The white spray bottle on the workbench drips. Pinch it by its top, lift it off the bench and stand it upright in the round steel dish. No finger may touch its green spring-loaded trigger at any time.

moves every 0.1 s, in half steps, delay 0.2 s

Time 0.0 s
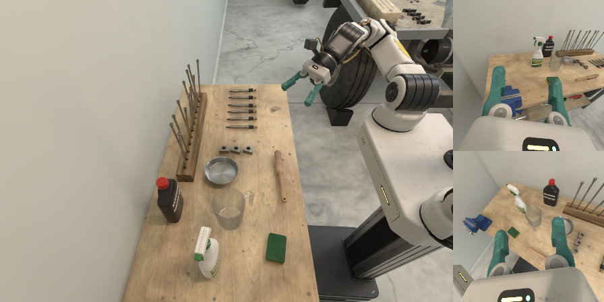C552 R544608381431552450441498581072e632607459 L592641233407514535537518591072e646568259

hold
R490508490500498500500
R476520472500496500500
R456536452500494500500 L499498502
R441546436499492502500
R432554427499488502500
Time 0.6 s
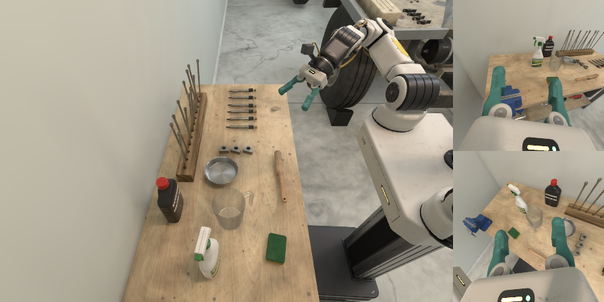C552 R541611377432553449439498579072e629606459 L592641233407514535537518591072e646568258

R431554426497488500500
R432554427497488500500
R434554425499486502500
R435554426499486502500
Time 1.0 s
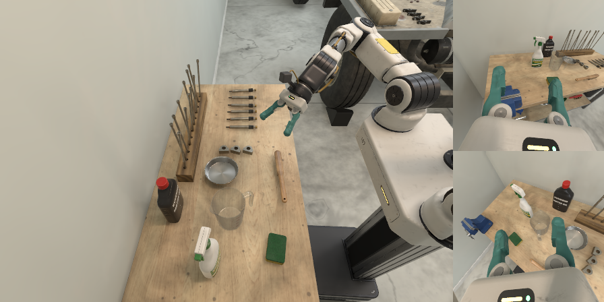C552 R527622362436552443433499574072e611602454 L592641233407514535537518591072e646568259

R434554428499486502500
R434554428499486502500e420538443
R434554428499486502500
R435554426497486500500
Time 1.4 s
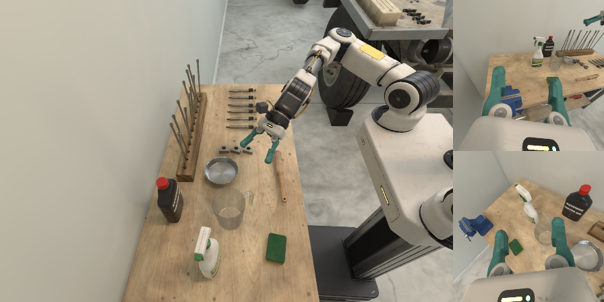C552 R513633347442552437426499567072e592606444 L592641233407514535537518591072e646568259

R435554426499488502500
R435552426499488502500
R436552425498488503500
R441550428496490502500
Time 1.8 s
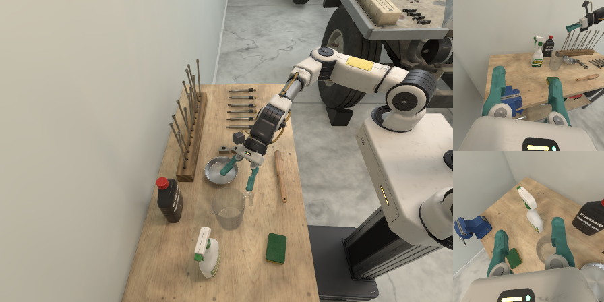C552 R499645331449551431420500559072e577614430 L591641233407514535537518591072e646568259

R450546437499494502500
R461538448499496502500 L503498502
R473528460
R484518475
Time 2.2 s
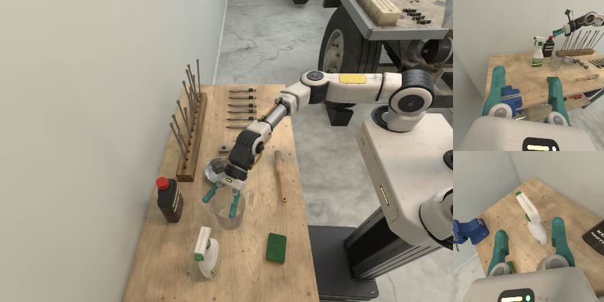C552 R488655317454551427415500553072e569624412 L591641233407514535537518591072e646568259

R493506490
hold
hold
hold
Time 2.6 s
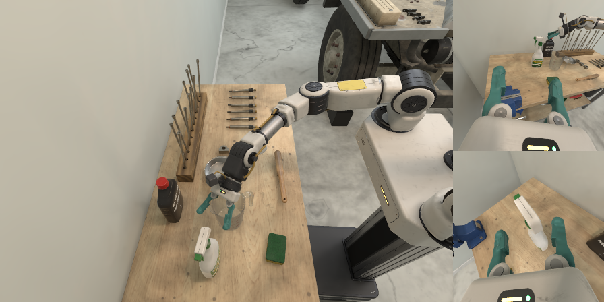C552 R484658312454550426415500553072e567627403 L591641233407514535537518591072e646568259

hold
hold
R505496504
hold
hold
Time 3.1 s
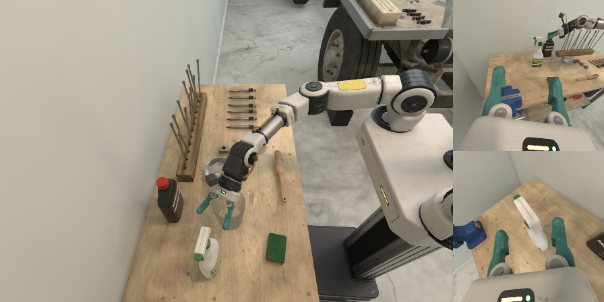C552 R484658312454550427415500553072e567627403 L591641233408514535537518591072e646568259

hold
R502498501
R494506491
R486514479
R481522468
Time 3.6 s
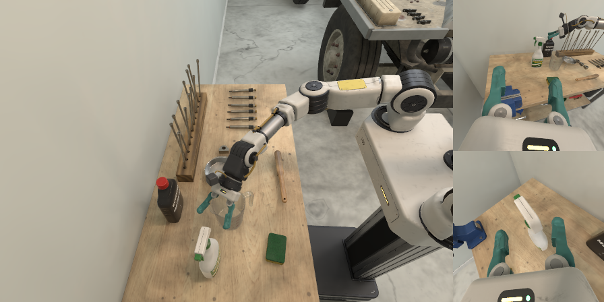C552 R485658312454550427415500553072e567627403 L591641233408514535538518591072e646568259

R478524463
R480522467
R484518475501502498460
R491510486500502500460
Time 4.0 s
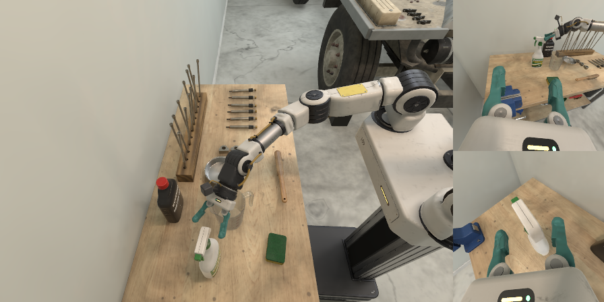C552 R480662306454550426415500553072e567630393 L591641233408514535537518591072e646568259

R496506492500502500460
R500502497500500500460
R500500500502500501460
R502498501502500501468
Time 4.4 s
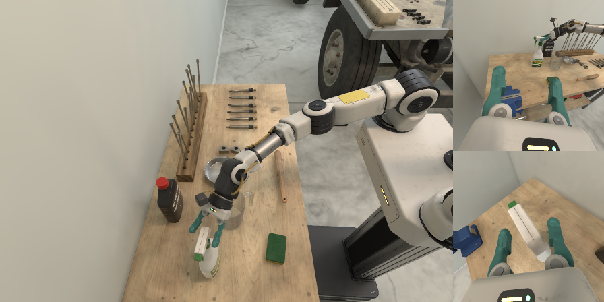C552 R478665302454550427415501553048e567631383 L591641233408514535537518591072e646568259

hold
hold
hold
R503498502
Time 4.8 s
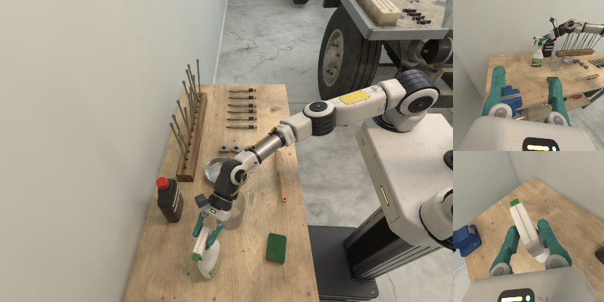C552 R478665302454551427415500553025e567631382 L591641233408514535537518591072e646568259

hold
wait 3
R504498505
hold
hold
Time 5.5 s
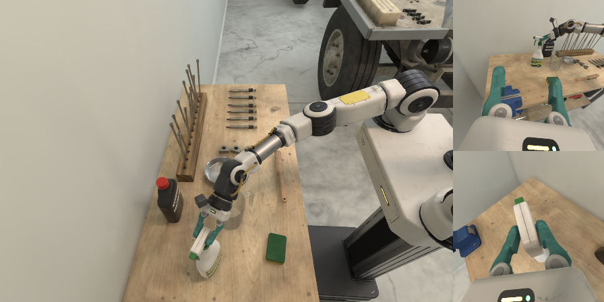C552 R478665302454551427415500553024e567631382 L591641233408514535538518591072e646568259

hold
R503480502
R502460504
R501430506497502500500
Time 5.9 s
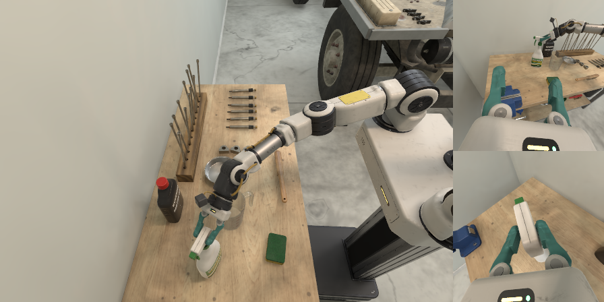C552 R478665302454551427415500553024e567631382 L591641233408514535538518591072e646568259

R506408509
R504392515498502503500
R501382518499504502500
R498382523499506502500
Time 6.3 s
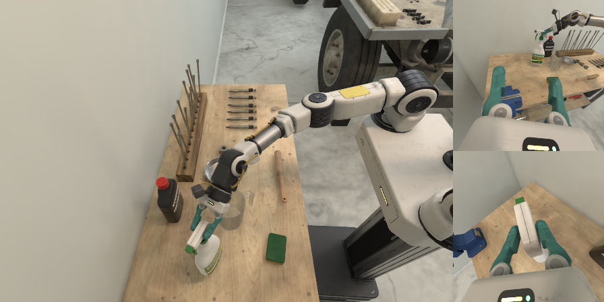C552 R477652303454551427416501554024e566625386 L591641233408514535538518591072e646568259

R498382529
R497386538499504502500
R496386545499506502500
R494392555499506502500
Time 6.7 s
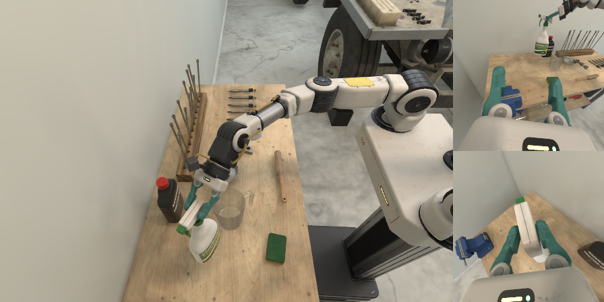C552 R476630308451551429418500557024e565614390 L591641233408514535538518591072e646568259

R495398564499506502500
R496410579499506502500
R496426592499506502500
R496450605498506503500
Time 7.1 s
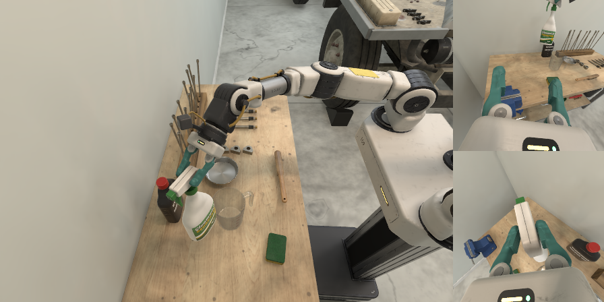C552 R475610319448551431420500560024e566604394 L591641233408514535538518591072e646568259

R499472612499506502500
R502498614497506500500
R506518612497506500500
R511538608497506500500
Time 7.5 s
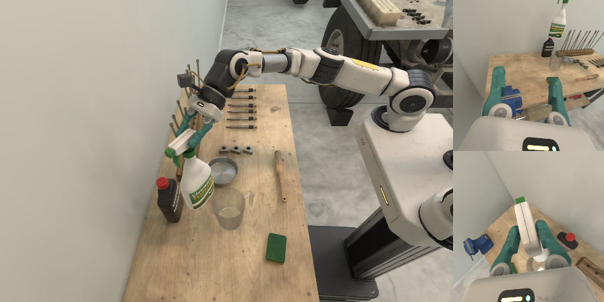C552 R474602339445551434423500564024e569601406 L591641233408514535538518591072e646568259

R514548605499506502500
R516558599500506500500
R519564592500506500500
R521572588498506499500
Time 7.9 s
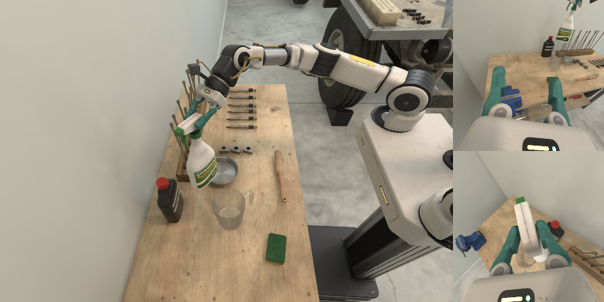C552 R475609358442550436426500567024e574606423 L591641233408514535538518591072e646568259

R525574586498506499500
R527576580498504499500
R528576576500504500500
R528574566498504499500
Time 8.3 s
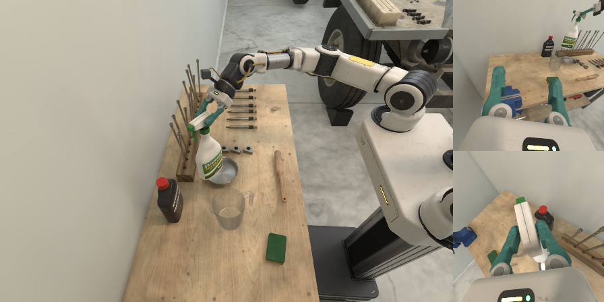C552 R479626378439550439429500571024e581615436 L591641233408514535538518591072e646568259

R528568559498504499500
R525556546
R520548537
R515538524
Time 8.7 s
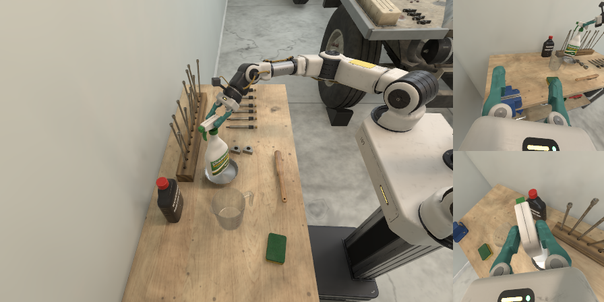C552 R484641391437550441432500573024e590624444 L591641234408514535538518591072e646568259

R511530516
R507514508
hold
R504494501
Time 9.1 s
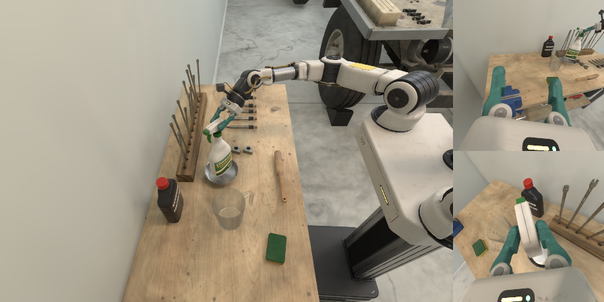C552 R486650395437550440431500573024e594630446 L591641234408514535538518591072e646568259

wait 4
R504494498
hold
hold
hold
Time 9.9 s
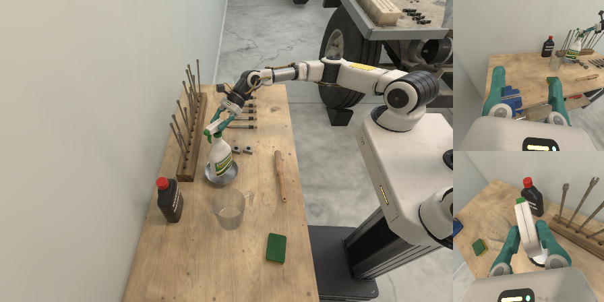C552 R486650395437550440431501573024e594630446 L591641234408514535538518591072e646568259

R502506501
R502520501
R503534500
R503538500
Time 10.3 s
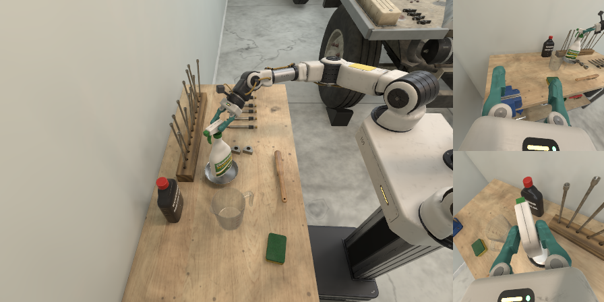C552 R485651395437550440431500573024e594631446 L591641233408514535538518591072e646568259

R504534501
R504526501
R504514501
R504508501
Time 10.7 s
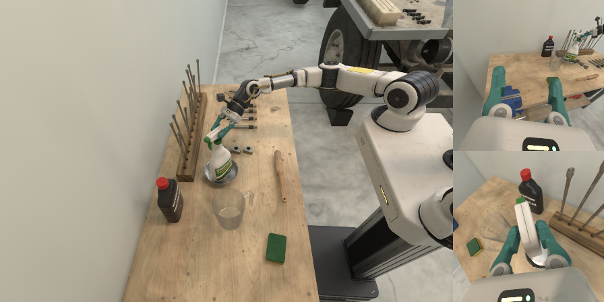C552 R485659395437550440431500573024e594635444 L591641234408514535538518591072e646568259

R504502501
hold
hold
hold
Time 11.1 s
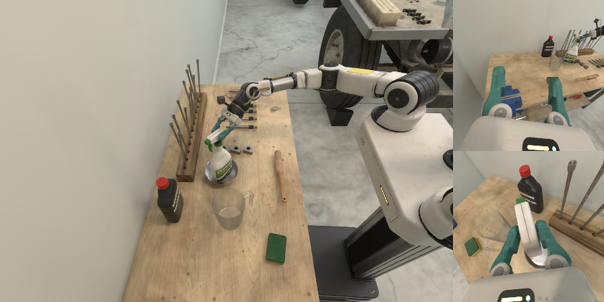C552 R485662395437550440431500573024e595636444 L591641233408514535538518591072e646568259

R502500501500500500540
R502500501500500500540
R503500502500500500540
R503500502500500500540
R503500502500500500540
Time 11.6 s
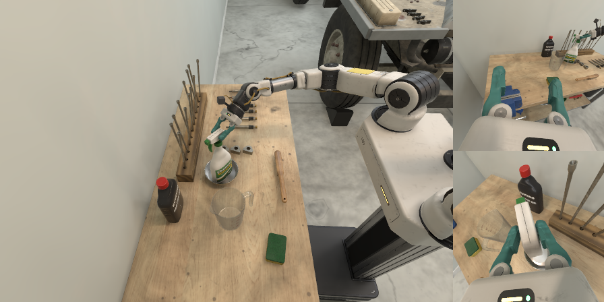C552 R485662395437550441431500573024e594636444 L592641233408514535538518591072e646568259

R502498501500500500536
hold
hold
hold
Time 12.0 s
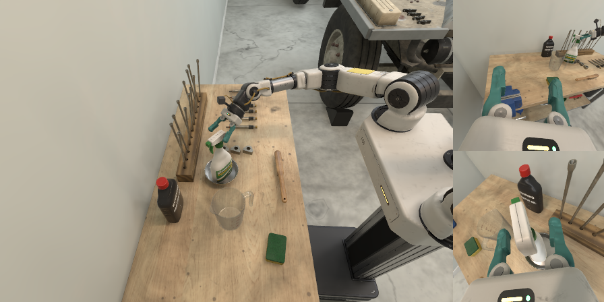C552 R485662395437550441431500573064e595637444 L591641233408514535538518591072e646568259

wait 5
R503496502
R512490511
R523480520
R536466532
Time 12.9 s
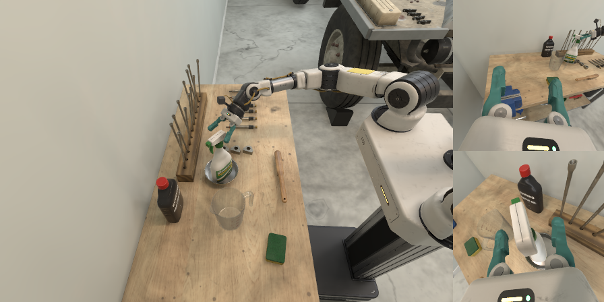C552 R485662395437550441431500573072e594636444 L591641233408514535538518591072e646568259

R546450542
R553436550
R553424550e548482529
R544430541
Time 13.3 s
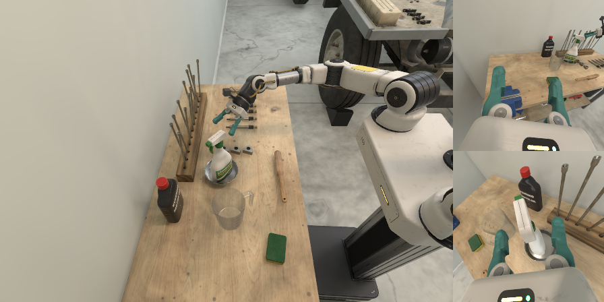C552 R492656400437550441432500573072e601634449 L591641233408514535538518591072e646568259

R534442531
R518464516
R506486505
hold
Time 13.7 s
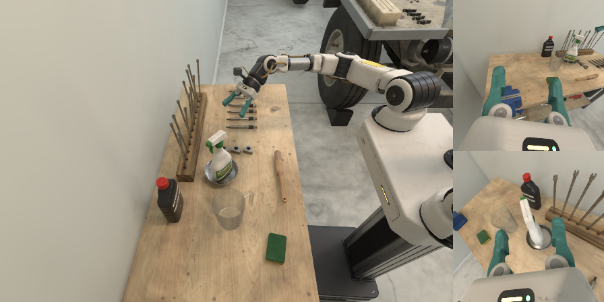C552 R501642409437550441432500573072e609631454 L592641234408514535537518591072e646568258

hold
R502498501
hold
hold
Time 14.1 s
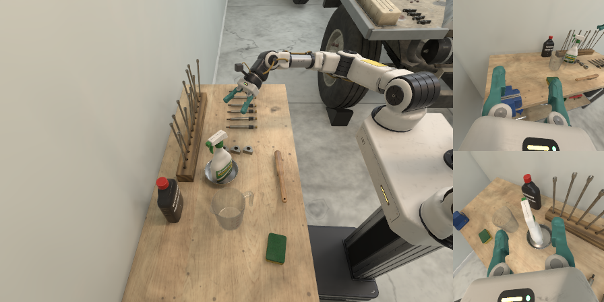C552 R501641410437550441431500573072e610630454 L591641233408514535538518591072e646568258

hold
hold
hold
hold
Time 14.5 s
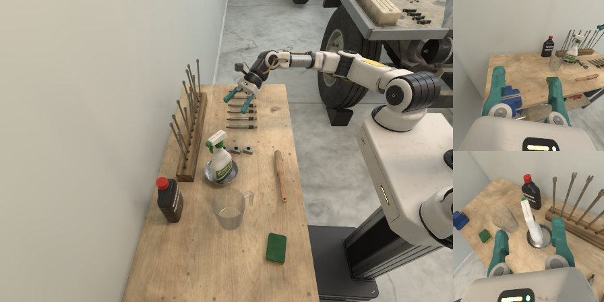C552 R501641410437550441431500573072e610630454 L592641234408514535538518591072e646568258

hold
hold
hold
hold
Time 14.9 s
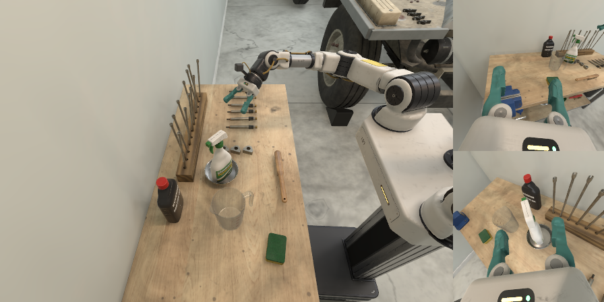C552 R501641410437550441431500573072e610630454 L592641233408514535538518591072e646568258

done
